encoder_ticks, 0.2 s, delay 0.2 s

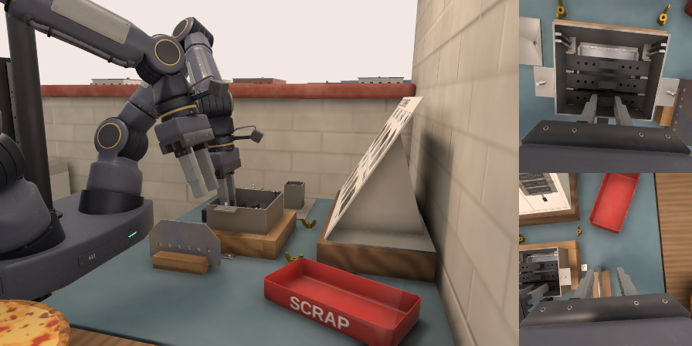R joints -2 18 29 111 134 -53 54, 450 -106 1002, 35 1 -94, 0 -100 -1, 42. L joints 2 30 31 114 132 -53 59, 413 94 917, 14 -1 -99, 0 -100 1, 30. Torso joints 482. Camera 719 -690 1154, -28 94 -20, 96 29 1
2030,2257,2377,3306,3573,1445,2658,42,2073,2386,2405,3347,3550,1449,2719,30,482

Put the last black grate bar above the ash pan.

2030,2257,2377,3307,3573,1445,2658,42,2073,2386,2405,3349,3550,1451,2719,42,482
